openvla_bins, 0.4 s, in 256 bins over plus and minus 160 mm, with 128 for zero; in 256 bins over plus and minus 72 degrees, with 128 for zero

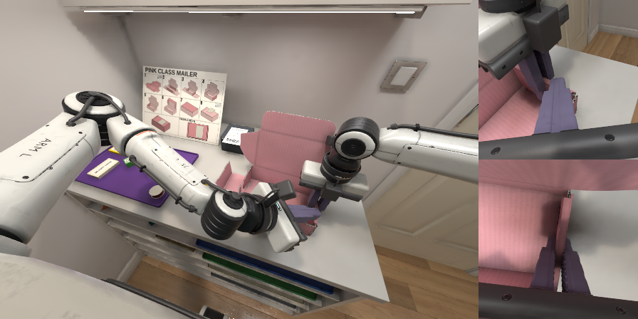R 212 150 465, 0 73 68, 93 25 -27, 9. L 186 136 400, 82 19 55, 31 65 -69, 0. Base. Head 17 43. Camera 452, 0 -73 -68

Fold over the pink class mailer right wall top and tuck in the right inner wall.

128 128 128 128 128 128 0 117 98 101 127 125 129 0 128 128 128 128 128
